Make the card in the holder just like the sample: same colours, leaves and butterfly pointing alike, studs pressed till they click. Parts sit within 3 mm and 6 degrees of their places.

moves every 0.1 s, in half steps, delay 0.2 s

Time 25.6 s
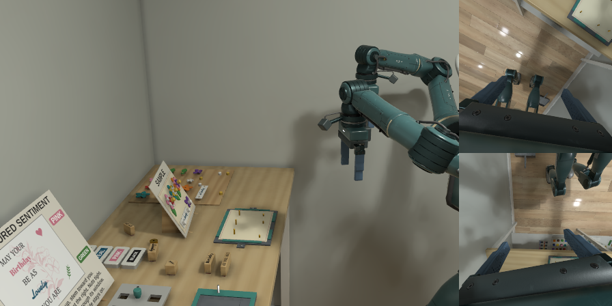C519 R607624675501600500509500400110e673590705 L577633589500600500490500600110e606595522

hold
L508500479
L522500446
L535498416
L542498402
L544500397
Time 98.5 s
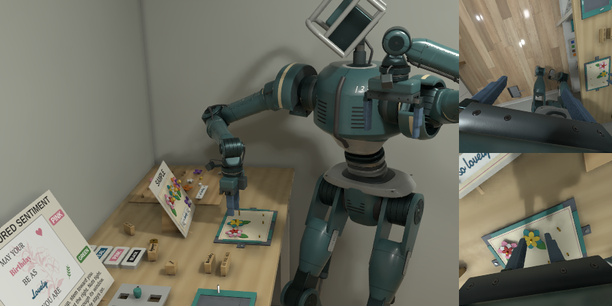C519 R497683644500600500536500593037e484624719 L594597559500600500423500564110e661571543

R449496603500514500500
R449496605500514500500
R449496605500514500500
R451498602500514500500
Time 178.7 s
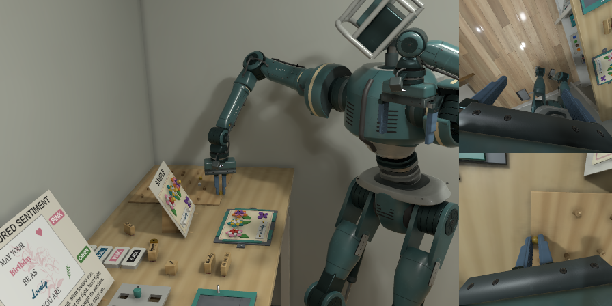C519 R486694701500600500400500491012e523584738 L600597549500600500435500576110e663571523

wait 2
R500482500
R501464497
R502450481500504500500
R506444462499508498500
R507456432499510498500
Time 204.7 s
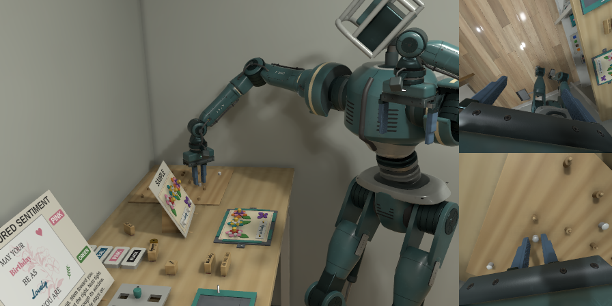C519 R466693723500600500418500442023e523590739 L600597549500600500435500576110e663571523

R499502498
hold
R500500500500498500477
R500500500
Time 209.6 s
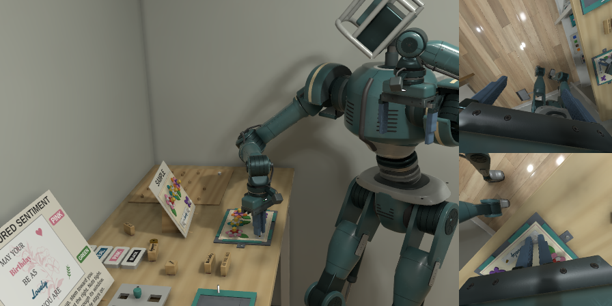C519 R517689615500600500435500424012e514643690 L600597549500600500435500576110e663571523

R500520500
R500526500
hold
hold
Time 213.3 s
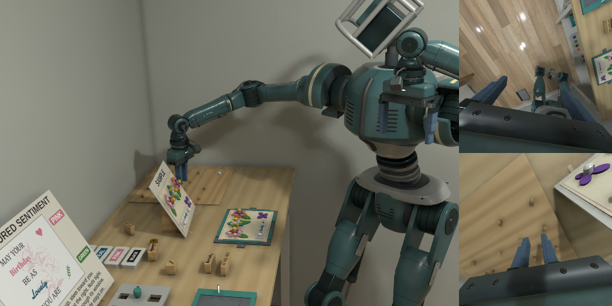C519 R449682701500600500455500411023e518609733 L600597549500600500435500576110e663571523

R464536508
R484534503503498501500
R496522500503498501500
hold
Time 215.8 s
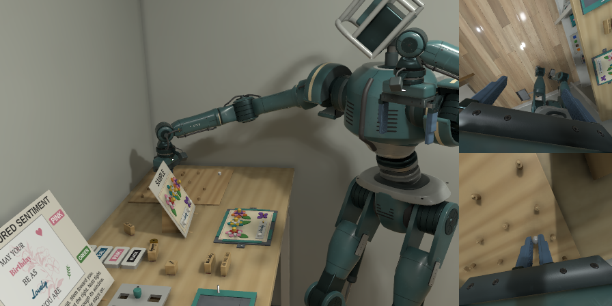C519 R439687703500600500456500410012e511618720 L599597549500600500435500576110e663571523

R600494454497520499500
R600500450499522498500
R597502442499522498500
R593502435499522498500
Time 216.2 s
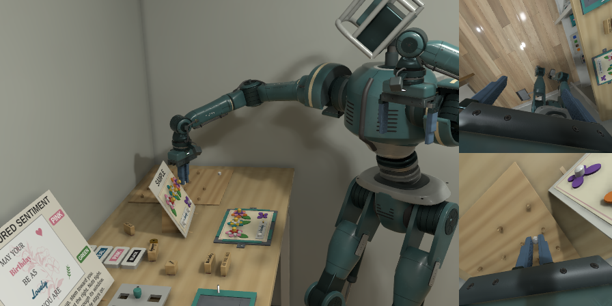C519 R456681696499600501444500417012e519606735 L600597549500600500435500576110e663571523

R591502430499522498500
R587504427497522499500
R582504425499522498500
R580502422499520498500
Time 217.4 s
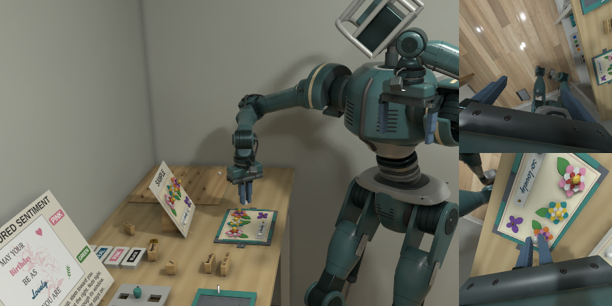C519 R510681651500600500412500452012e516622726 L600597549500600500435500576110e663571523

R535528466500514500500
R516532483500508500500
R506522495
R502508499500502500500
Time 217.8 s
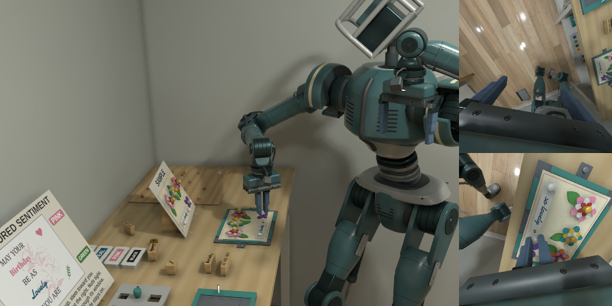C519 R521685639500600501406500465012e516635714 L600597549500600500435500576110e663571523

hold
hold
R498502501
R496504502
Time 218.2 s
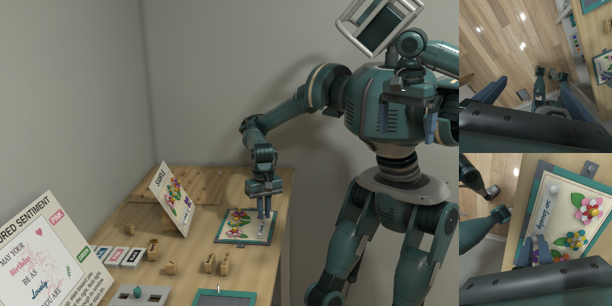C519 R522688638500600501406500467012e517637713 L600597549500600500435500576110e663571523

R496508502
R498512501
R500512500
R500510500
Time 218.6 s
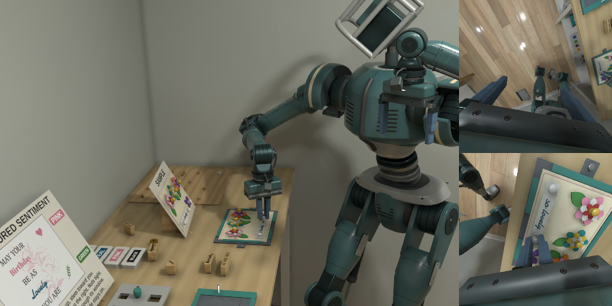C519 R521689638500600501406500467012e517637713 L600597549500600500435500576110e663571523

R500514500
R500518500
R500520500
R500526500
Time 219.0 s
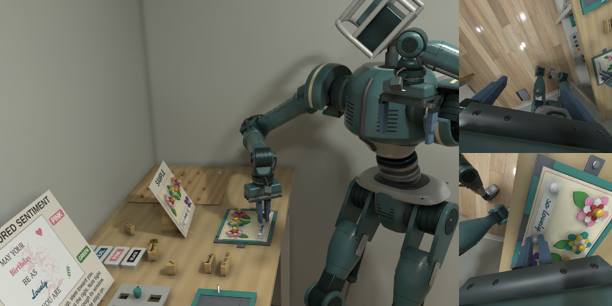C519 R521691638500600501406500467012e518638713 L600597549500600500435500576110e663571523

R501524502
hold
hold
R501510502
R501502502499500498510
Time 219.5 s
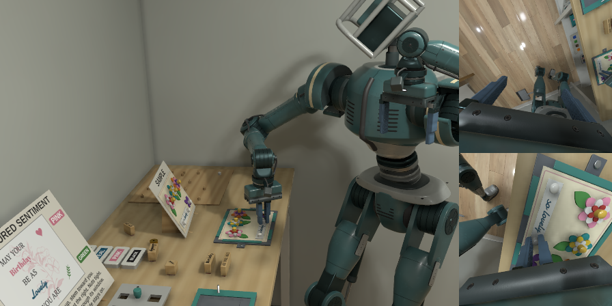C519 R521692638499600500406499467012e518638713 L600597549500600500435500576110e663571523

R501502502499500498507
hold
hold
hold
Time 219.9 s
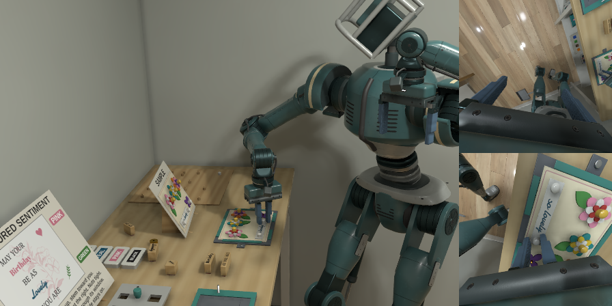C519 R521692638500600499406500467019e518638714 L600597549500600500435500576110e663571523

hold
R500484500
R500466504502500499504
R493452521500502500500
R484450545500504500500
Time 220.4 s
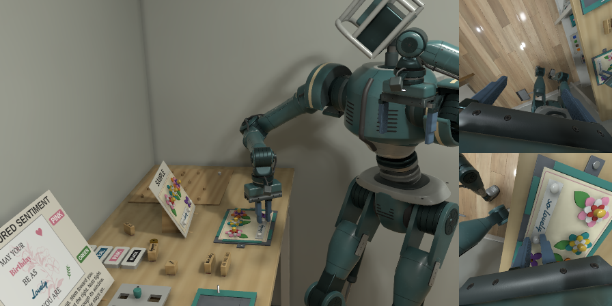C519 R522691638500600500406500467019e518637714 L600597549500600500435500576110e663571523

R475464577500506500500
R468482595500506500500
R465494603500506500500
R464496606500506500500
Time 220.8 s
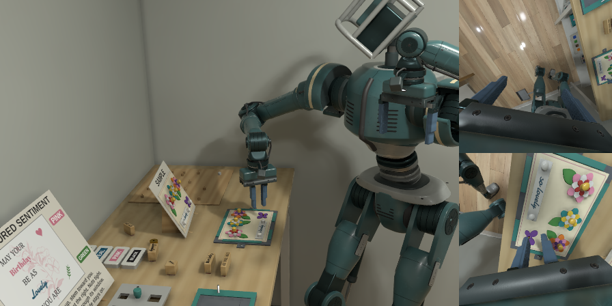C519 R518682648500600500405500469023e517627723 L600597549500600500435500576110e663571523

R464498606500508500500
R464498604500508500500
R464496604501506502500
R465496603501506502500
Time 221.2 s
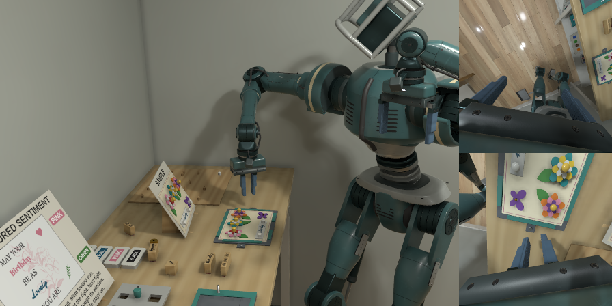C519 R510681673500600500403500474023e522597739 L600597549500600500435500576110e663571523

R466498605500506500500
R464498606500506500500
R464498606500506500500
R466498605500506500500
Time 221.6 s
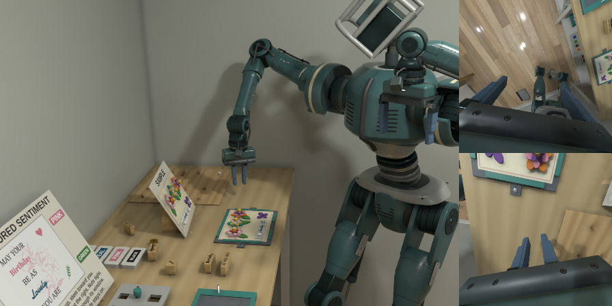C519 R503681694500600500402500478023e528573740 L600597549500600500435500576110e663571523

R466498605501506502500
R466498605501506502500
R468498604500506500500
R468500604500504500500
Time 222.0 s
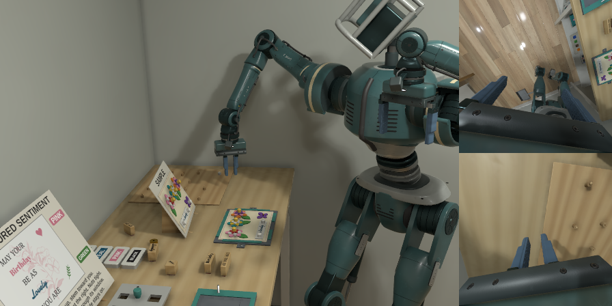C519 R495681717500600500401500483023e533565740 L600597549500600500435500576110e663571523

R469504602502504499500
R471510596502506499500
R474520584500506500500
R479532563501504502500
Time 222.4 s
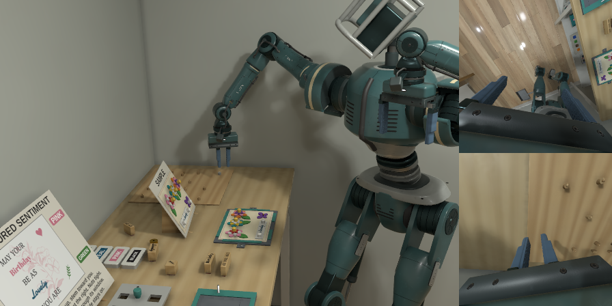C519 R488682738500600500401500487023e537568744 L600597549500600500435500576110e663571523

R489538537
R496538515502502499500
R499524503
hold
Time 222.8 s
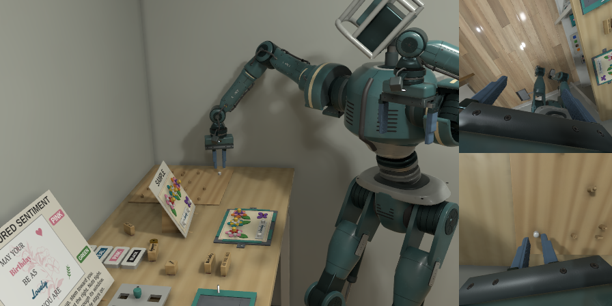C519 R484689750500600500401500490023e535576745 L600597549500600500435500576110e663571523

R500500500501500502500
hold
hold
R499508498
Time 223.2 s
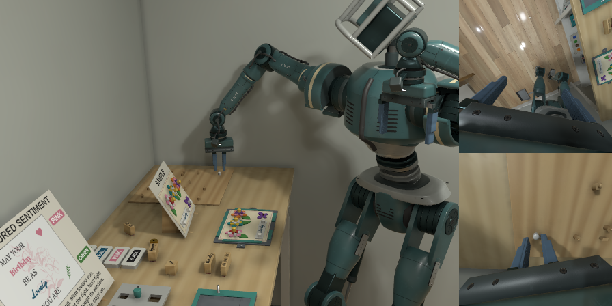C519 R484691750500600500400500490023e533578745 L600597549500600500435500576110e663571523

R499518498
R499520498
R500514500
hold
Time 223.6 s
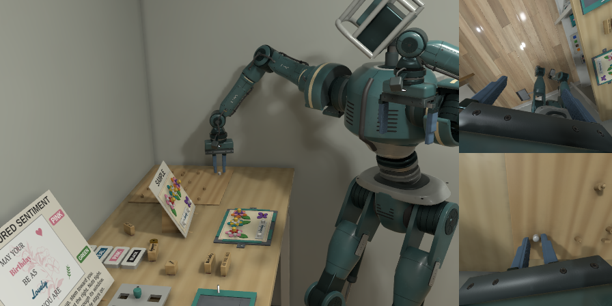C519 R484693749500600500400500490023e533579745 L600597549500600500435500576110e663571523

R500502500
R500502500500500500477
hold
hold
hold
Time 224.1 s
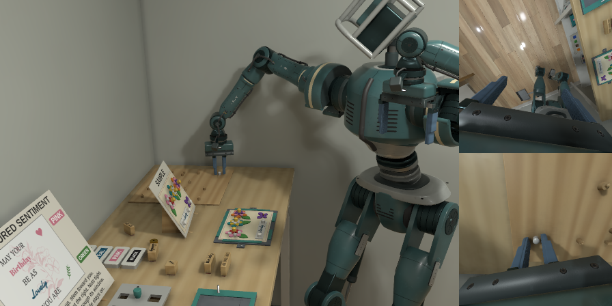C519 R484694750500600500400500490023e532581745 L600597549500600500435500576110e663571523

hold
hold
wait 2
R500484500
R501466497
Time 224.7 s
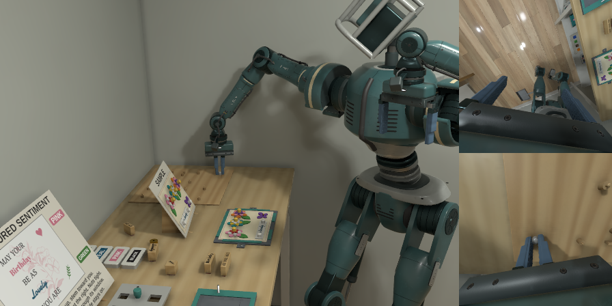C519 R484695750500600500400500490012e532581745 L600597549500600500435500576110e663571523

R507446483500498500500
R515440462500496500500
R524454435500494500500
R531476412499494498500
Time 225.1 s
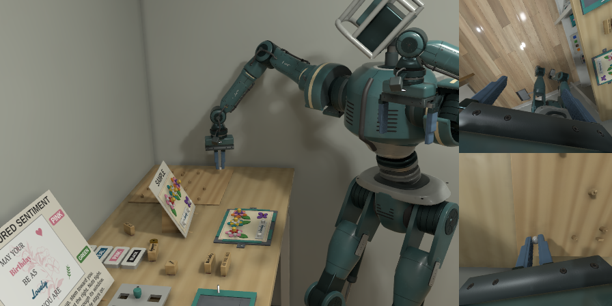C519 R485688748500600500401500490012e534575745 L600597549500600500435500576110e663571523

R535492401499494498500e498472487
R537498398497494499500
R537502398498494501500
R539502397500494500500
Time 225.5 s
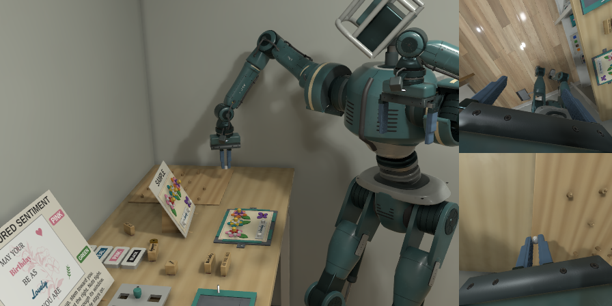C519 R492681729500600501401500485012e536566743 L600597549500600500435500576110e663571523

R537502398499494498500
R537502398499494498500e482518495
R538502399500494500500
R539502397500494500500
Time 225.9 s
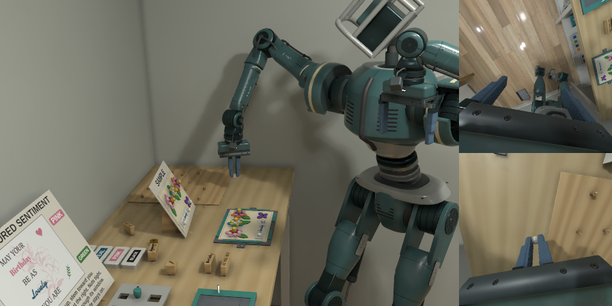C519 R500681707500600500402500480012e532564739 L600597549500600500435500576110e663571523

R540502399499494498500
R542504398499492498500
R541504396499492498500
R540504399500494500500
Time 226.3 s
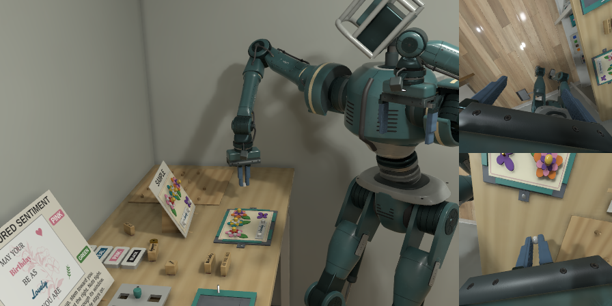C519 R509681686500600501403500475012e527573739 L600597549500600500435500576110e663571523

R539504401500494500500
R538506404500494500500e483664464
R533514416500494500500
R528522429500492500500
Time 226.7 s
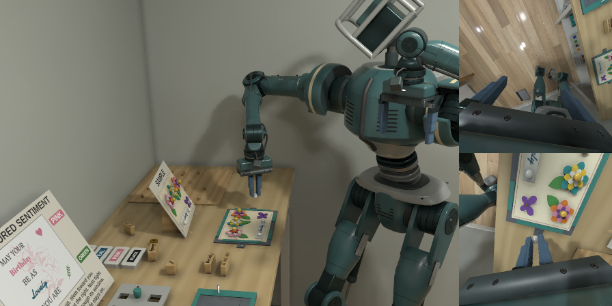C519 R517681665500600500404500471012e522602738 L600597549500600500435500576110e663571523

R519528457
R510530480500496500500
R504522494
hold
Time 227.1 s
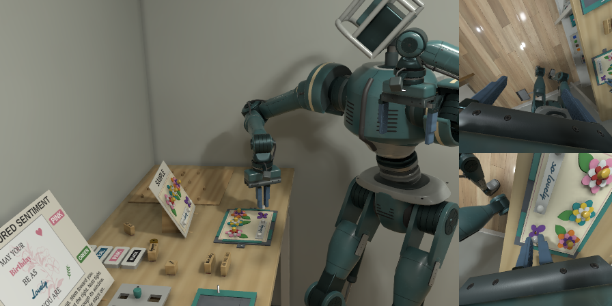C519 R522685653500600500405500467012e520626728 L600597549500600500435500576110e663571523

hold
hold
R498502501
R499506503
R499508503
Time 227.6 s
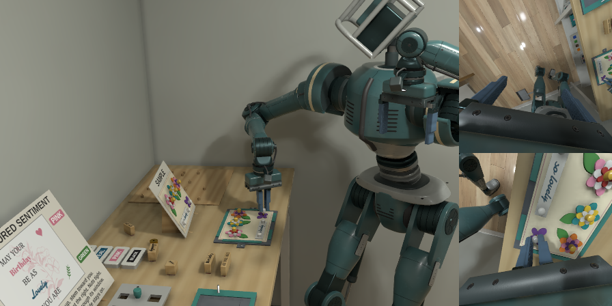C519 R522688652500600500406500466012e520628727 L600597549500600500435500576110e663571523

R498510501
R498510501
R500510500
R500514500
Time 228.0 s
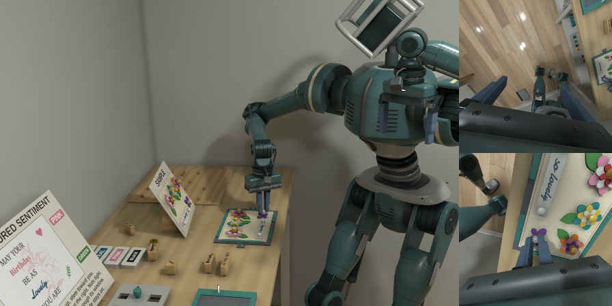C519 R522689652500600500406500467012e521628727 L600597549500600500435500576110e663571523

R500518500
R500522500
R501528502
R501524502
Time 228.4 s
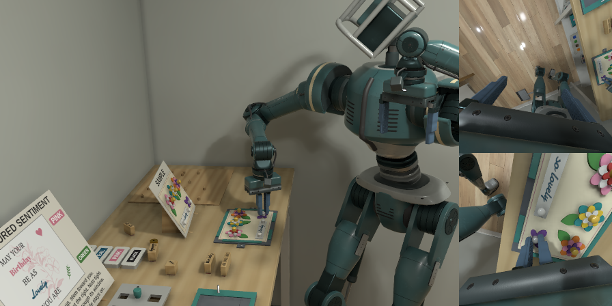C519 R522691652500600500406500466012e521628727 L600597549500600500435500576110e663571523

hold
hold
R501510502
R501502502502500499510
R501500502502500499508
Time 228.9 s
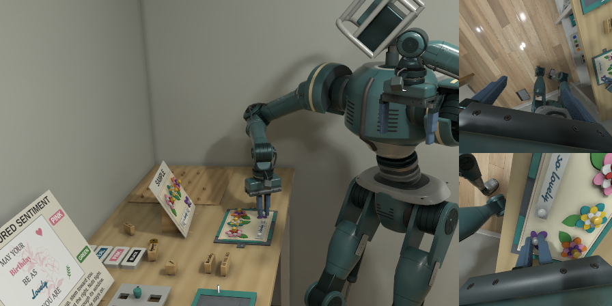C519 R522692652499600500406499466012e521629727 L600597549500600500435500576110e663571523

hold
hold
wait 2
R498476501
R495448498499500498540
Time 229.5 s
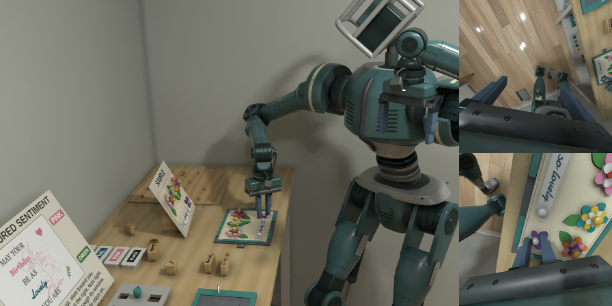C519 R522692652500600500406500466020e521629727 L600597549500600500435500576110e663571523

R483426497497500499540
R469418495500502500540
R455424495500502500540
R448440494500500500533
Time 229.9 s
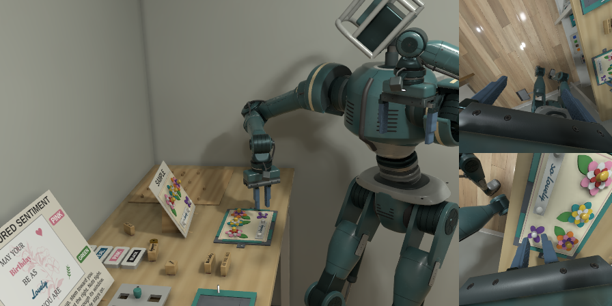C519 R521683652500600500406500466028e519625728 L600597549500600500435500576110e663571523

R449456496
R456468497
R474482497
hold
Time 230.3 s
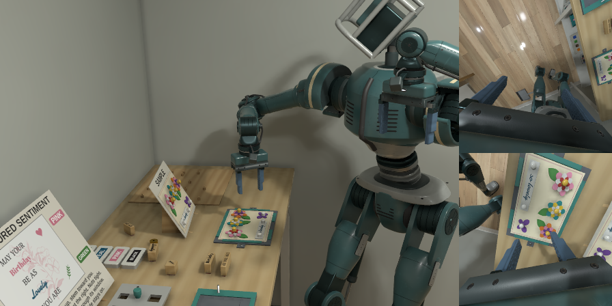C519 R512670651500600500406500467060e516621726 L600597549500600500435500576110e663571523

hold
R500502500
hold
hold
hold
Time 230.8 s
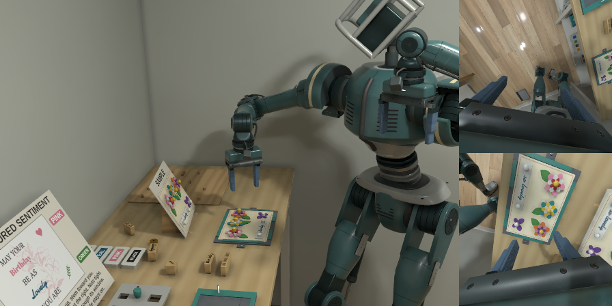C519 R507667651500600500406500467070e515621725 L600597549500600500435500576110e663571523

R498502501
hold
hold
hold
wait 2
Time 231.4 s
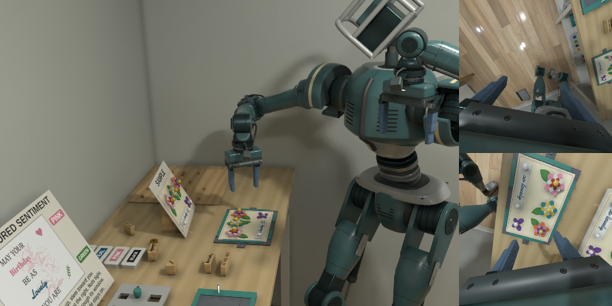C519 R507667651500600500406500467070e516621725 L600597549500600500435500576110e663571523

hold
hold
hold
hold
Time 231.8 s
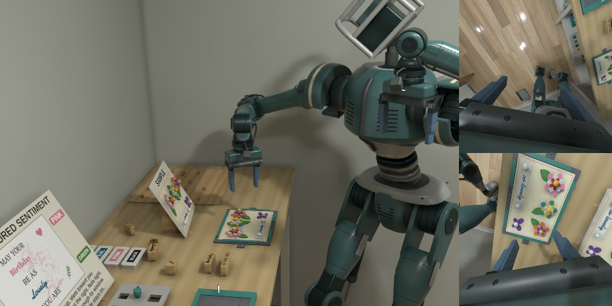C519 R507667651500600500406500467070e516621725 L600597549500600500435500576110e663571523

hold
hold
hold
hold
